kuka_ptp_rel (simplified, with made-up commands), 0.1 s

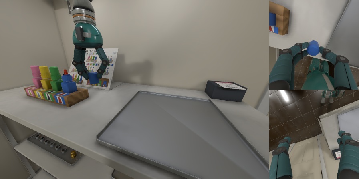R joints -16 141 45 87 -44 97 117, 398 -317 367, 0 0 -100, 0 100 0, 126, tips 0 -75 146, 12 74 147, -12 74 147. L joints 75 105 -60 126 -75 83 -16, 336 370 148, 0 -1 -100, 55 -84 1, 23, tips 0 19 145, 12 -21 146, -12 -20 146. Torso joints 474. Base. Head 39 20. Camera 180 58 207, 73 59 -34, 63 -78 0

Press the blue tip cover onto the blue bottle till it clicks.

L: PTP_REL {A1 -0.81, A2 3.04, A3 -0.18, A4 -2.09, A5 1.43, A6 -0.07, A7 -3.42}
L: GRIP(7.8)
